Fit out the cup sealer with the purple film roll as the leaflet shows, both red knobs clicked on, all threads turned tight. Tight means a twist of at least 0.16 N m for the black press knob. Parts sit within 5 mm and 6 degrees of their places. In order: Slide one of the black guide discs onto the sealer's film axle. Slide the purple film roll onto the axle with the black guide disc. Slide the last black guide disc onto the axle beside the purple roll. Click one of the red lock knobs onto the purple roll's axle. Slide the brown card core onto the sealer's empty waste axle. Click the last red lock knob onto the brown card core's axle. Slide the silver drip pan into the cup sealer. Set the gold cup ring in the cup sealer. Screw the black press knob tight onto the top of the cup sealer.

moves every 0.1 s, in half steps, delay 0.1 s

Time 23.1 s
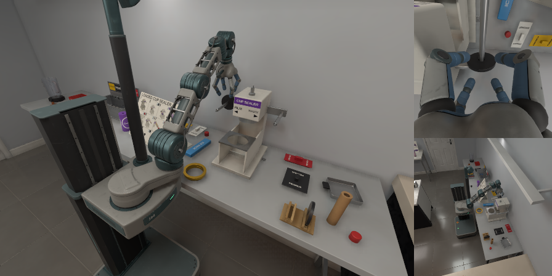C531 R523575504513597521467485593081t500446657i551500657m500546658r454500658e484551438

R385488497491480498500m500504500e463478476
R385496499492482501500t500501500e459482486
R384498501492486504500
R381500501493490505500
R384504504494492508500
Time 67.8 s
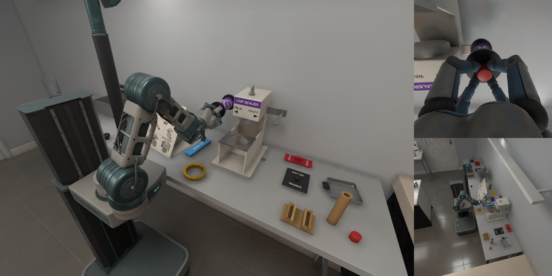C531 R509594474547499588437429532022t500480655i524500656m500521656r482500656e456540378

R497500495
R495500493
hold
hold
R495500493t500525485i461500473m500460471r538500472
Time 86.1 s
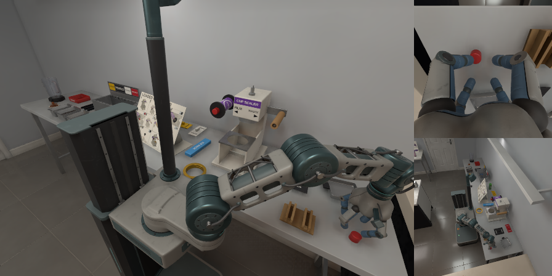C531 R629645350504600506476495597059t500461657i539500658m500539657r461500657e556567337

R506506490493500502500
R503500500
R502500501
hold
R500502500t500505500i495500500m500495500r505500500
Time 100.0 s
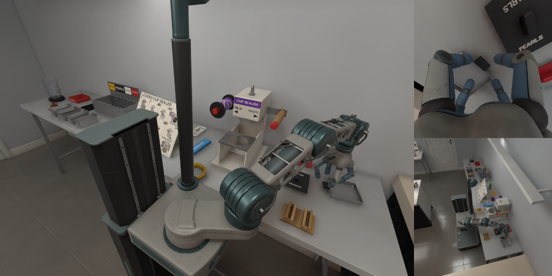C531 R638646408501600501535499594067t500457658i543500657m500543657r457500657e576571370

hold
R500498500
hold
hold
R500512500t500505500i496500500m500496500r504500500
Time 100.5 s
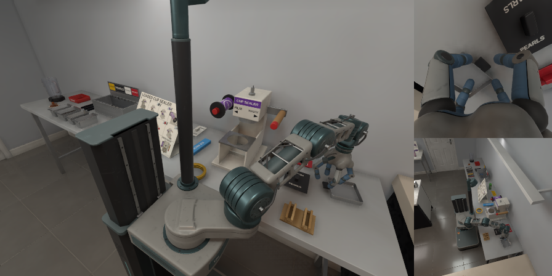C531 R638647408500600500535500594067t500457658i543500657m500543657r457500657e576572371

R500526500
R500532500t500505500i496500500m500496500r504500500
R501530498t500505500i496500500m500496500r504500500
R500530500t500505500i496500500m500496500r504500500
R500528500t500505500i496500500m500496500r504500500
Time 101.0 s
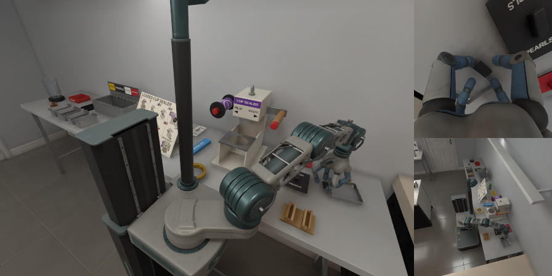C531 R638653408500600500535500594054t500464658i538500657m500538657r462500657e577574372

Rt500505500i496500500m500496500r504500500
R498504499t500505500i496500500m500496500r504500500
R500500500t500505500i496500500m500496500r504500500
Rt500505500i496500500m500496500r504500500
R500500500t500505500i496500500m500496500r504500500
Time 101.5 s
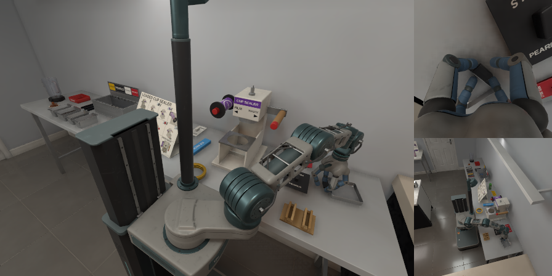C531 R638656408500600500535500594041t500472658i532500657m500532657r468500657e577576372

Rt500500499i496500500m500496500r504500500
Ri496500500m500501500r504500500
Rt500499500i496500501r504500501
Ri496500500r504500500
Rt500499500i495500500r504500500
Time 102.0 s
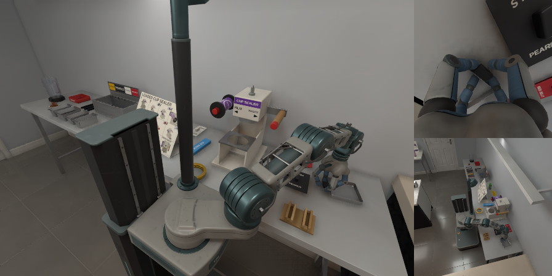C531 R638656408500600500535500594040t500473657i527500658m500531657r474500657e577576372

Ri495500500r505500500
Ri495500500r504500500
Ri495500500r505500500
Rt500504499i493500497m500493498r506500497
Rt500513494i480500488m500479491r520500489
Rt500521489i468500479m500468483r532500480
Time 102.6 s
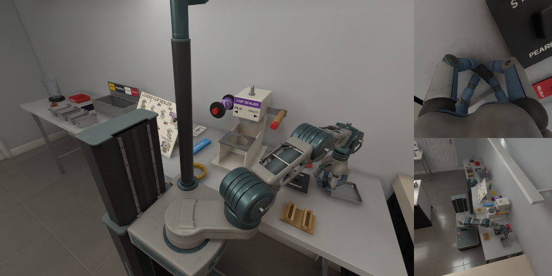C531 R638656408500600500535500594039t500472657i522500658m500531657r478500658e577576372

Rt500522489i465500477m500466481r534500477
Rt500520489
Rt500520490
R500488500
R500470500
R500456497500498500500
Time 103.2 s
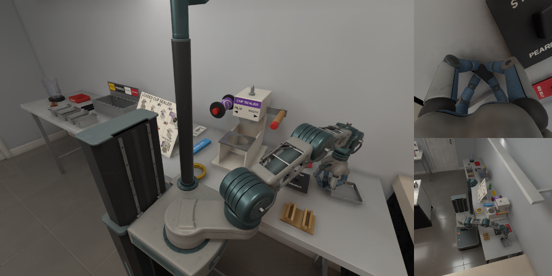C531 R638656408500600500535500594034t500476655i520500657m500528656r480500657e577575372

R498450493500492500500
R494454479500482500500
R487460460501472498500
R479466438500466497500
R475470424500464497500
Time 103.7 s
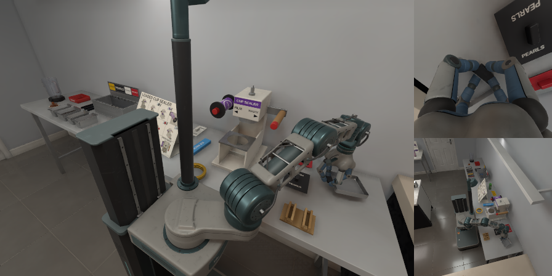C531 R637645404501600500523499597034t500476655i520500657m500528656r480500657e575568367

R473476417501464498500
R472480413501464498500e468462423
R470482409498464499500
R468486407498464499500
R466488411501464498500
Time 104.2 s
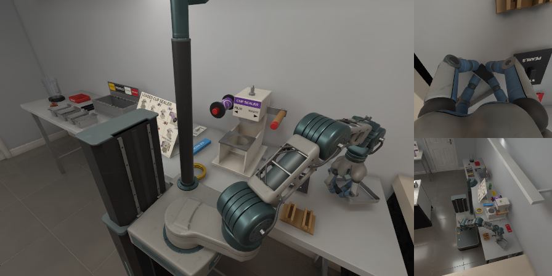C531 R630639381503600501490499599034t500476655i520500657m500528656r480500657e566556348

R466490411501464498500
R466490411500464497500
R465492415500464497500
R462494418500464497500
R459494418500464497500
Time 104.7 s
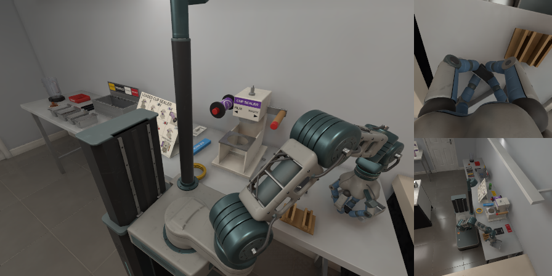C531 R621636358504600503457499590034t500476655i520500657m500528656r480500657e555548331

R457494421500464497500
R456496426500466497500
R459498437501470498500
R469498453500478500500
R482500472500486500500
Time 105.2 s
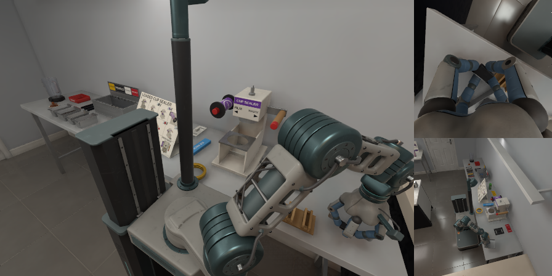C531 R610635338506600505431501573034t500476655i520500657m500528656r480500657e542542317

R492500488
hold
hold
hold
hold
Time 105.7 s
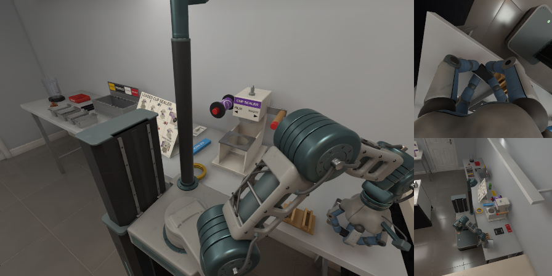C531 R607635334506600505427501568034t500476655i520500657m500528656r480500657e540541315

hold
B496500500
B488500501
Rt500519490i467501478m500466480r533501478 B479500501
B470500501
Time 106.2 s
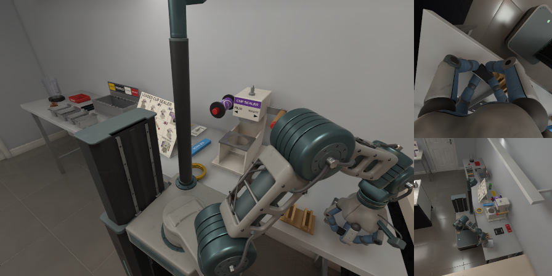C531 R605636336505600505427501568034t500476655i520500657m500528656r480500657e538541316

B463500501
B456500501
B449500501
B444500501
B440500501
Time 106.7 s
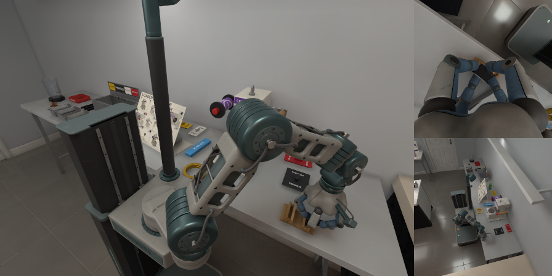C531 R584636349506600505427501568034t500476655i520500657m500528656r480500657e519541328

B436500501
B433500502
B432500502
B432500502
B433500502
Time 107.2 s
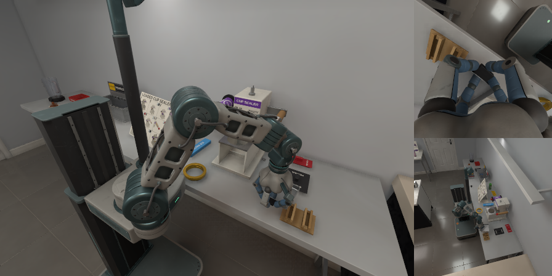C531 R553635369506600505426501567034t500476655i520500657m500528656r480500657e489541347

B435500502
B438500502
B442500502
B447500502
B453500502
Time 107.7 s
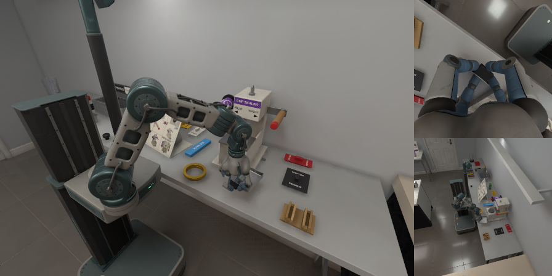C531 R523635388506600505426501567034t500476655i520500657m500528656r480500657e458541366

B460500501
B467500501
B475500500
B484500500
B493500500
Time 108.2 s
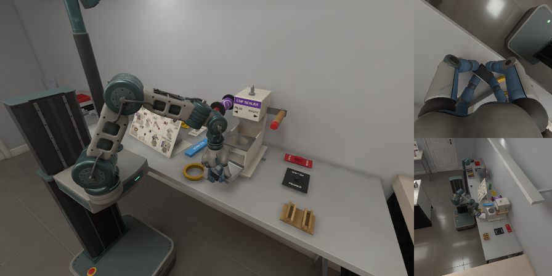C531 R507635398506600505425501567034t500476655i520500657m500528656r480500657e440541377

hold
hold
hold
hold
R501512501500492500500
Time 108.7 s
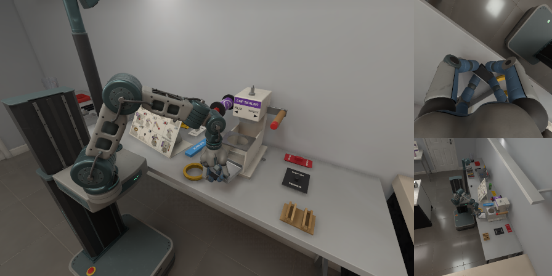C531 R506635398506600505425501567034t500476655i520500657m500528656r480500657e439541377

R503524500501484501500
R504534501501476501500
R504536501501474499500
R506538508501482499500
R508538515500490500500t500519491i467501478m500466479r533501478
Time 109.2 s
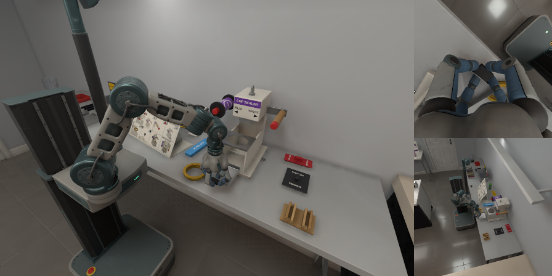C531 R507643399504600506415500553034t500476655i520500657m500528656r480500657e442544378

R511534518i467501478r533501478
R509528514i467501479r533501478
R505516507i467501479r533501478
Ri467501478r533501478
R500500503i467501478r533501478
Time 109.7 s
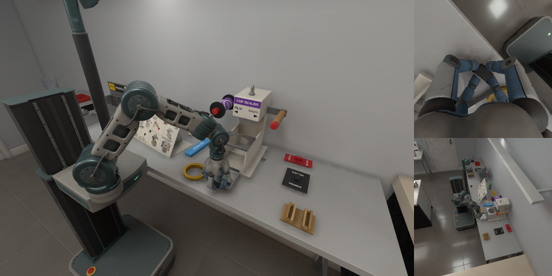C531 R509650402504600506414500551033t500476656i520500657m500528656r480500657e448547381

Ri467501479r533501478
R500500500i467501479r533501478
Ri467501479r533501478
Ri467501479r533501478
R503500505501500499500i467501479r533501478
R509500514504500496500i467501479r533501478
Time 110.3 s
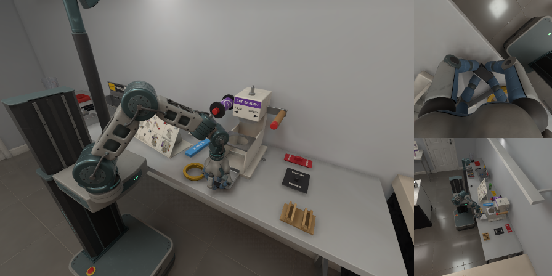C531 R509650402504600506414500551033t500476656i520500657m500528656r480500657e448547381

R514500523504500496500i467501479r533501478
R517500529503500497500i467501479r534501478
R520500534i467501479r534501478
R522500536i467501479r533501478
R521502537i467501479r533501478
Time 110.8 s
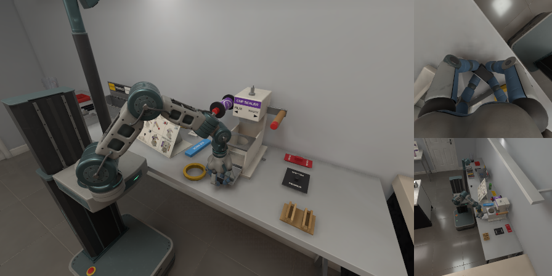C531 R514651409506599508414501551033t500476656i520500657m500528656r480500657e450548384

R523502537i467501479r534501478
R522502536i467501479r534501478
R520504534i467501479r534501478
R517504529i467501479r534501478
R514504523i467501479r534501478
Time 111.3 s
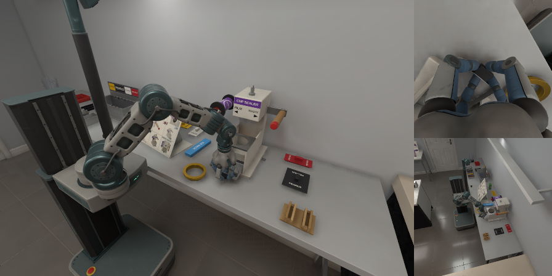C531 R519652419506600508414501551033t500476656i520500657m500528656r480500657e456552390

R508502515i467501479r534501478
R505500507i467501479r534501478
Ri467501479r534501478
Ri467501479r534501478
Ri467501479r534501478
Rt500514494i474501485m500473486r526501485
Rt500505498i491500496m500490496r509500496
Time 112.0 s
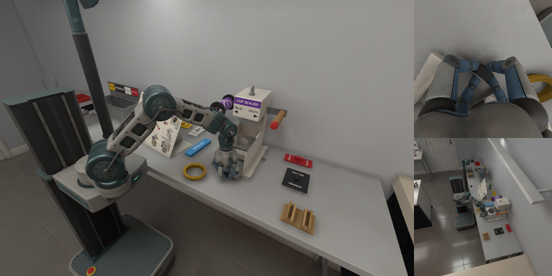C531 R521652421506599508414501551033t500476656i520500657m500528656r480500657e458553392

R499498499501500499500t500499500i501500500m500501500r499500500
R500496500507500495500t500497500i503500500m500503500r497500500
R500494500512500492500t500495500i505500500m500505500r496500500
R500492500521500489500t500493501i511500500m500506501r489500500
R500492503527500484500t500496501
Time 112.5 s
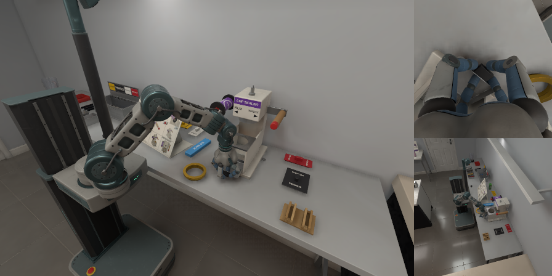C531 R521652422509599512414502551041t500472656i524500657m500531656r476500657e457552390

R505490507532500483500m500500501r493500500
R506490511532500483500m500498500r498500500
R509492514532500483500
R508492512532500483500t500499500m500499500
R508492512530500481500
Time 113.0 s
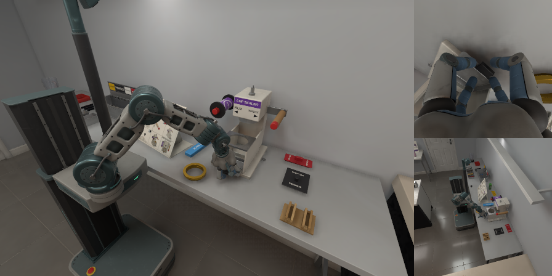C531 R523649425524590538414501551047t500468657i533500657m500534657r467500657e452551380

R508494512530498481500
R506496511526498486500
R508496509521500489500
R508496512512500492500i499500500
R508498515507500495500
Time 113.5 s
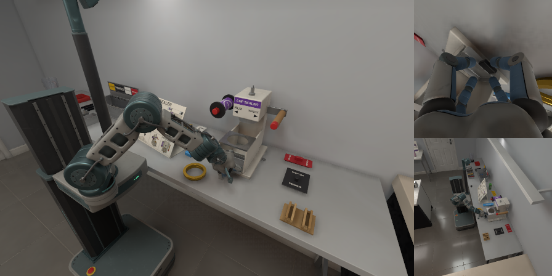C531 R525647428535574557414501551048t500467657i534500657m500533657r467500657e452554374

R508498515504500498500
R508500512
R506500508501500499500
R500498500
R489496482
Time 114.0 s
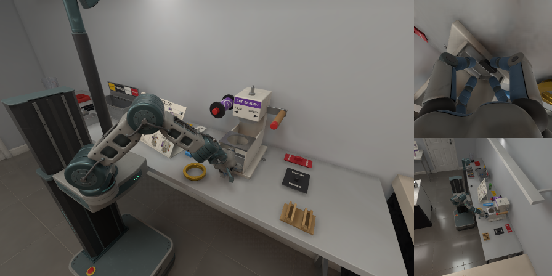C531 R527647432537571560414501551048t500467657i533500657m500533657r467500657e453555375

R480490466
R472478453
R467470449
R472470456
R480478469
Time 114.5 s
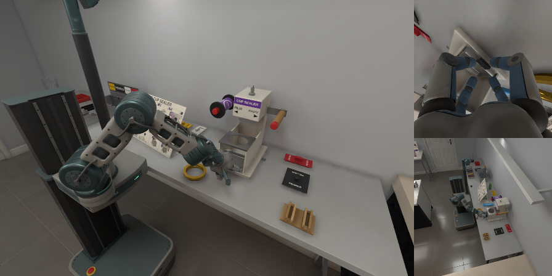C531 R522643423537571560414501551048t500467657i533500657m500533657r467500657e447551369

R491490484
hold
R501500499
hold
hold
